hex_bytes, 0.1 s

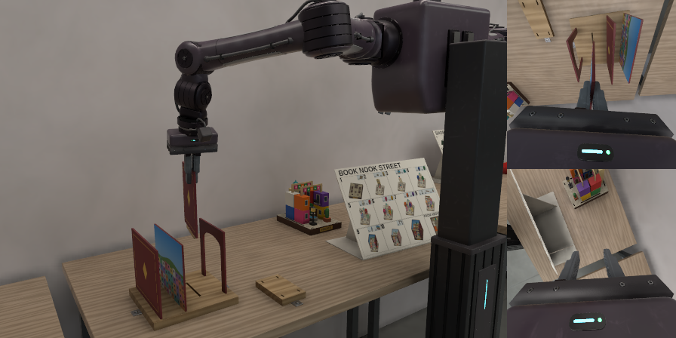R 517 98 1662, -30 95 -6, -21 0 98, 42. L -154 209 987, -10 97 24, -94 -1 -35, 4. Base. Camera 532, 0 19 98, 100 2 0

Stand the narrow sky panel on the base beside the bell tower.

8008008008008008009D87638277878387F887CFF1800800800
